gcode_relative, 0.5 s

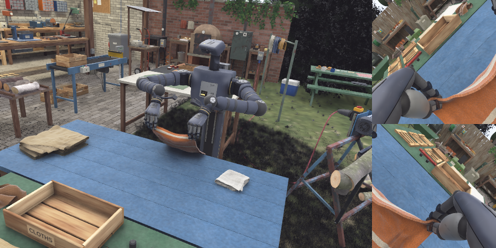R 676 -111 1007, 14 4 -99, 96 26 14, 0, tips 15 43 125, 22 53 126, 4 49 127, -12 47 121, -28 49 109. L 672 115 1005, 13 -3 -99, -96 23 -14, 0, tips 15 -40 125, 21 -51 126, 6 -51 126, -12 -47 122, -28 -49 109. Base. Camera 1919 585 1621, -86 -35 -38, -41 91 9

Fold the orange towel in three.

T1 G91 G1 X42.0 Y0.8 Z-35.3
T2 G91 G1 X42.1 Y0.6 Z-34.7 A0.0 B0.2 C0.4 S0.0
